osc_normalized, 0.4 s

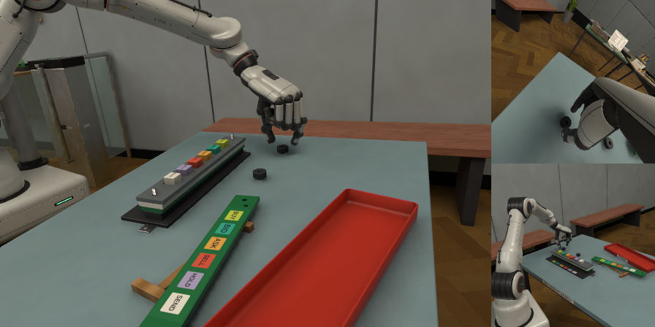R 590 514 893, 0 0 -100, 100 9 0, 26, tips 21 34 176, 21 100 178, 9 61 104, -14 57 91, -30 56 83. Base. Camera 1041 -253 1182, -56 74 -37, 82 57 -9

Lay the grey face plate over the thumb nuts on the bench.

[-0.038, -0.104, 0.298, 0.000, 0.000, 0.000, 0.62, 0.000, 0.000, 0.000, 0.000, 0.000, 0.000, 0.000, 0.000, 0.000, 0.000, 0.000, 0.012, -0.003, 0.000, 0.008, 0.000, 0.000, 0.000]
